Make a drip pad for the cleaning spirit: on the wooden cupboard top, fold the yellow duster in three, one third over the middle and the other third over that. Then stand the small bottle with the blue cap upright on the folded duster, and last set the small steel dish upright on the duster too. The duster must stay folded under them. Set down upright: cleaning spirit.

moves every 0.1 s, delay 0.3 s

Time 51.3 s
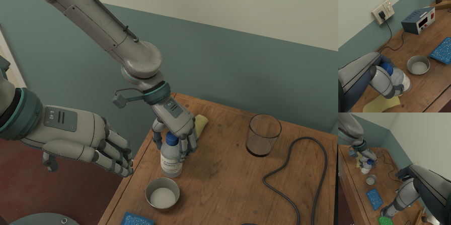C547 R469605318499600500599501516093t515490622i521603619m504605623r487605619l472601598e378550257 L501655358492599487416500554046t516483622i521423623m504422623r487428620l473426608e425550390

L502476505
L504474513
L509480524
L514491534
L514503534
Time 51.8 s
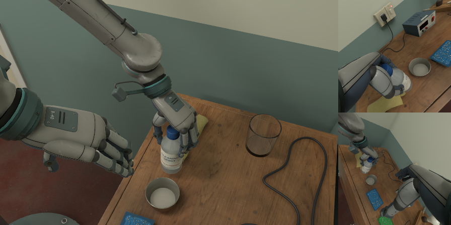C547 R469605318499600500599501516093t515490622i521603619m504605623r487605619l472601598e378550257 L502651358492599487416500554045t516484622i521425623m504424624r487431620l473430608e422547388

L510513526501499500500
L505517515e512508507
L501516506e510507504
L500511501500500500500e506505503
Lt499477495e502503501
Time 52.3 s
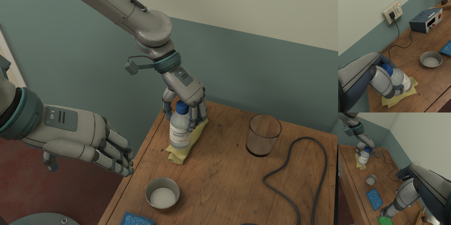C547 R469605318499600500599501517093t515490622i521603619m504605623r487605619l472601598e378550257 L507647374491599487416500554045t516484622i521425623m504424624r487431620l473430608e424549395

hold
hold
hold
L500501500
L500504500
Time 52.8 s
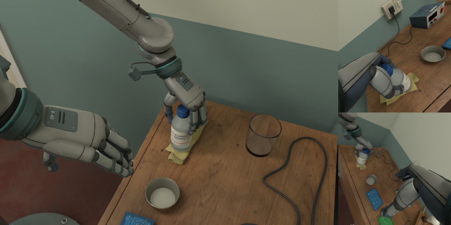C547 R469605318499600500599501516093t515490622i521603619m504605623r487605619l472601598e378550257 L508652375491599488415499553045t515484622i521425623m504424624r487431620l473430608e427551396

L500505500
L500505500
L500505500
L500505500
L500506500
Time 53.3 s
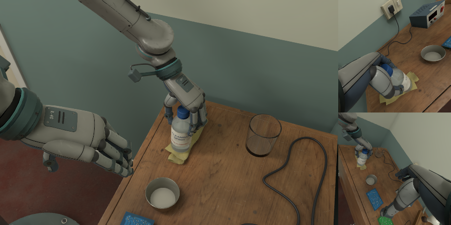C547 R469605318499600500599501516093t515490622i521603619m504605623r487605619l472601598e378550258 L508653375492599488415499553045t515484622i521425623m504424624r487431620l473430608e427551397

L500499500
hold
hold
hold
hold
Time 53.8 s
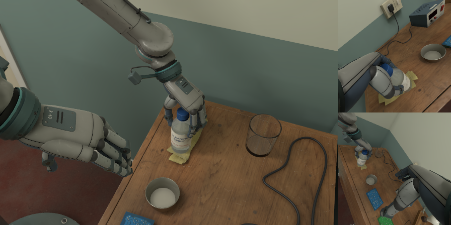C547 R468605318499600500599501516093t515490622i521603619m504605623r487605619l472601598e378550257 L508654376492599488415500553045t515484622i521425623m504424624r487431620l473430608e428552397

hold
L500501499t500484497i499507499m500510498
Lt500495500i500502500m500503500
Lt500501500i500499500m500499500r500499500l500499500
Lt500503500i500496500m500496500r500496500l500497500
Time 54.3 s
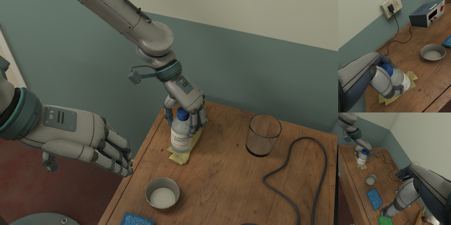C547 R469605318499600500599501516093t515490622i521603619m504605623r487605619l472601598e378550257 L508654376492599488415499553045t515484622i521425623m504424624r487431620l473430608e428552397

Lt500504499i500494500m500493499r500493500l500494500
Lt500513499i500486499m500487499r500479500l500485497
Lt500510500i500489500r500482500l500486497
Lt500505500
Lt500499500m500498500l499492498
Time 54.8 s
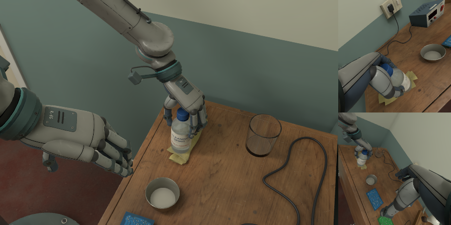C547 R469605318499600500599501516093t515490622i521603619m504605623r487605619l472601598e378550258 L508655375492599488415499553050t515487622i521422623m504421624r487429620l473428608e428552397

hold
hold
hold
hold
L500499500
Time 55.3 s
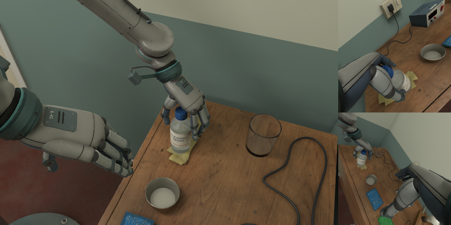C547 R469605318499600500599501516093t515490622i521603619m504605623r487605619l472601598e378550258 L508655375492599488415499553071t515496622i521410623m504409623r487410620l472410604e428552397

L500495500
L500485500
L500474500
L499466501
L499462499t500507500i500492498m500493500r500492500l500494497
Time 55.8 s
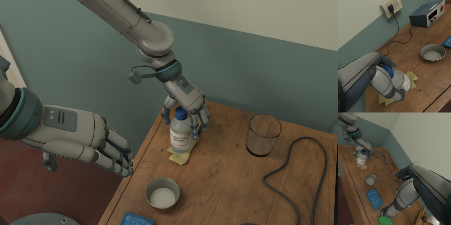C547 R469605318499600500599501516093t515490622i521603619m504605623r487605619l472601598e378550258 L508654375492599488415499553070t515495622i521410623m504409623r487410620l472409604e428552397

L498463491t500515500i500486496m500485499r500487500l501492496e482489486
L496469481499500500500e483491483
L491481466498500501500m500492500l500494497e486493481
L488492454498501502500r501498500l499496498e488496479
L487499448498501501500r500497500e490499478
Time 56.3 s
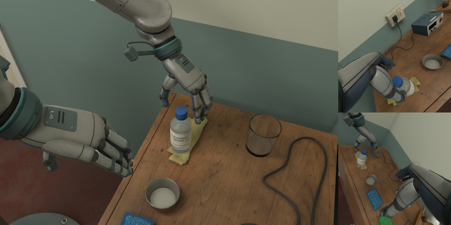C547 R469605318499600500599501516093t515490622i521603619m504605623r487605619l472601598e378551257 L508638375492599488415500553077t515498622i521407622m504406623r487406620l472406602e419545392

L487507451497500501500e494501480
L490524462
L494539476
L496546486
L498542493e522513507
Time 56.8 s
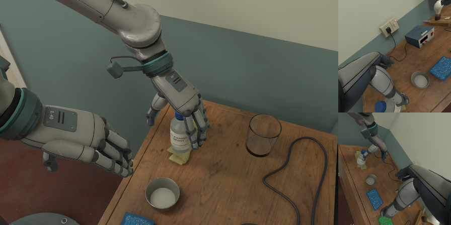C547 R469605318499600500599501516093t515490622i521603619m504605623r487605619l472601598e378550258 L501632350490598484416500554093t515510622i521396619m504395623r487395620l472398598e413544381

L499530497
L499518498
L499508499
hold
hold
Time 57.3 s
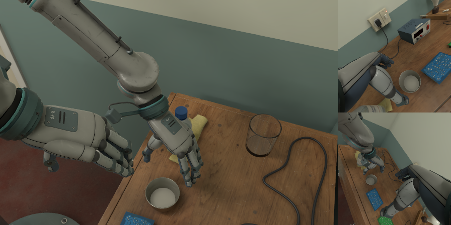C547 R469605318499600500599501516093t515490622i521603619m504605623r487605619l472601598e378550257 L499653342489598483416500554093t515510622i521396619m504395623r487394620l472398598e423550382

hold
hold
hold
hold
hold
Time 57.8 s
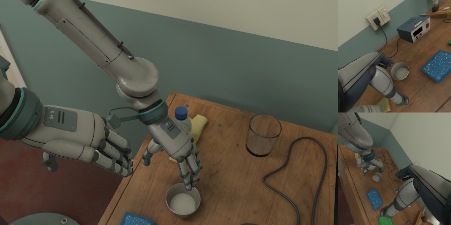C547 R469605318499600500599501516093t515490622i521603619m504605623r487605619l472601598e378550257 L499655342490598483416500554093t515510622i521396619m504395623r487394620l472398598e424550383

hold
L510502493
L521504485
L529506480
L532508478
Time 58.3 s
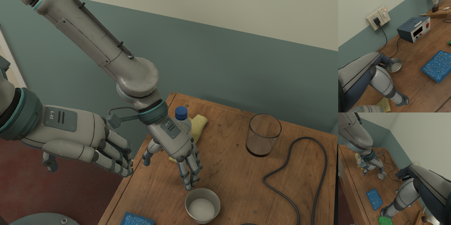C547 R469605318499600500599501516093t515490622i521603619m504605623r487605619l472601598e378550257 L499655342490598483416501554093t515510622i521396619m504395623r487394620l472398598e424550383

L529512480501500500500
L523516484
L513519491e512520492
L505519498e509513498
L500517500e507509502
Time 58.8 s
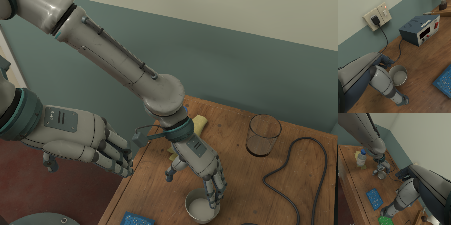C547 R469605318499600500599501516093t515490622i521603619m504605623r487605619l472601598e378550258 L513659332489598484416499554093t515510622i521396619m504395623r487394620l472398598e432562373

L499513500e506507503
L500507500e503504501
hold
hold
hold
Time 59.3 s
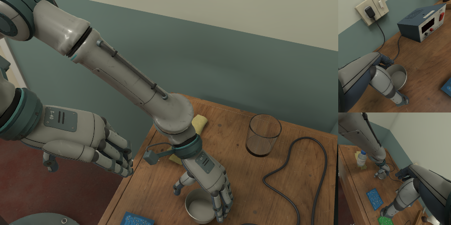C547 R469605318499600500599501516093t515490622i521603619m504605623r487605619l472601598e378550257 L517668330489598484416499554093t515510622i521396619m504395623r487394620l472398598e437569371

L502500499t500497501i500501501r500505500l500503502
L504500498499500500500t500492502i500503501m500502500r500506500l500504502
L503500499t500489500i500509503m500510500r500510500l500507504
Lt500490500i500511503m500511500r500510499l500508504
Lt500493499i500510503m500511500r500511500
Lt500491500i500511502m500511500r500510500l501509503
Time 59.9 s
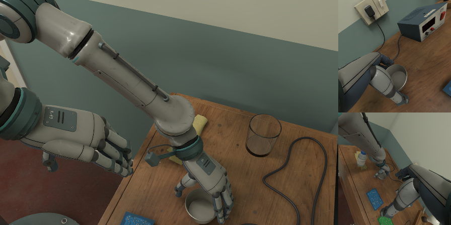C547 R469605318499600500599501516093t515490622i521603619m504605623r487605619l472601598e378550257 L517669329489598483416500554093t515508623i521397619m504396623r487398620l472401600e438571371

Lt500490500m500511500r500505500l501505502
Lt500498500i499501500m500498500r500501500l500502501
Lt501491500i499503500m501497499
Lt501485500i499506501m501499500
Lm500502500
